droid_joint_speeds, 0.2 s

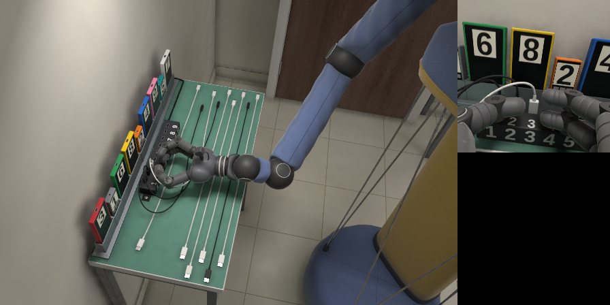R joints 0 26 -37 92 66 -23 107, 738 -422 864, 82 -55 -15, -55 -83 6, 19, tips 0 -22 159, 15 20 160, -15 19 160. Torso joints 929. Base. Camera 896 324 1889, -28 -54 -79, -91 41 4

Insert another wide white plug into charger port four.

[-0.46, 0.40, 0.28, 0.84, -0.83, -0.35, 0.17, 0.88, 0.000, 0.009, -0.006, 0.000, 0.000, 0.000, 0.000, 0.000, 0.000, 0.000, 0.000, 0.000, 0.00]
